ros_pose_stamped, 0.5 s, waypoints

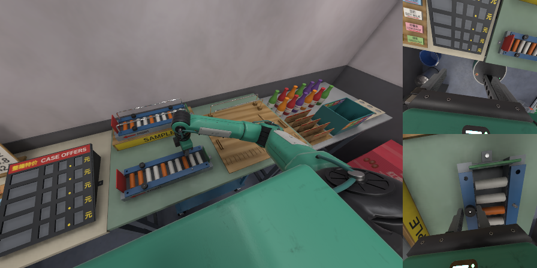R 503 -93 896, 1 1 -100, -100 -5 -1, 32. L 353 414 1173, 0 0 -100, 0 -100 0, 110. Base. Head -22 50. Camera 126 -27 1475, 59 -24 -77, -37 -93 0
right_pose: {position: {x: 0.5026, y: -0.0931, z: 0.8958}, orientation: {x: -0.723, y: 0.691, z: -0.003, w: 0.007}}
right_gripper: {position: 0.0317}
left_pose: {position: {x: 0.3526, y: 0.4137, z: 1.1727}, orientation: {x: 1.000, y: 0.000, z: -0.001, w: 0.001}}
left_gripper: {position: 0.1100}
base: {forward: 0.0000, left: 0.0000, turn_left: 0.000}
head: {pan: -0.384, tilt: 0.871}

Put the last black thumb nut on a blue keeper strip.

right_pose: {position: {x: 0.5033, y: -0.1030, z: 0.9259}, orientation: {x: -0.744, y: 0.669, z: -0.003, w: 0.006}}
right_gripper: {position: 0.0347}
left_pose: {position: {x: 0.3524, y: 0.4137, z: 1.1728}, orientation: {x: 1.000, y: 0.000, z: -0.001, w: 0.001}}
head: {pan: -0.383, tilt: 0.871}
